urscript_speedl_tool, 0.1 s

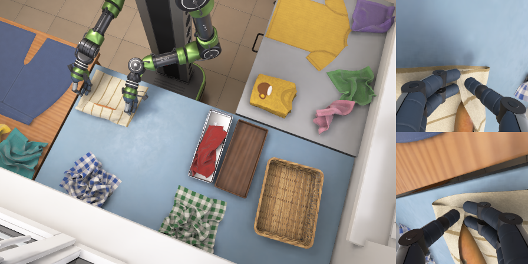R -578 1229 498, -18 85 -50, 53 51 68, 5, tips 0 -12 145, 12 10 146, -12 10 146. L -332 1238 403, -18 85 -50, -25 -53 -81, 6, tips 0 12 145, 12 -11 146, -12 -11 146. Base. Camera 1268, 1 97 23, 100 -1 0

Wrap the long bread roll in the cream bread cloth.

speedl(in_tool([0.001, 0.004, -0.015, 0.00, 0.00, 0.00]), a=5) # right
rq_move(227) # right
set_thumb([0.000, -0.010, -0.002]) # right
set_index([0.000, 0.015, -0.002]) # right
set_middle([0.000, 0.014, -0.002]) # right
speedl(in_tool([0.001, 0.009, -0.006, 0.00, 0.00, 0.00]), a=5) # left
rq_move(226) # left
set_thumb([0.000, 0.010, -0.007]) # left
set_index([0.000, -0.018, -0.007]) # left
set_middle([0.000, -0.011, -0.001]) # left
set_base([0.000, 0.000, 0.00])
